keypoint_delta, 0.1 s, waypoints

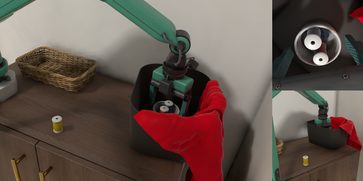R 139 462 614, 0 100 0, 80 0 -61, 99. Camera 511, 5 55 83, 100 -9 0

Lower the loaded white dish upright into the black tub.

R500445500500499500500499500
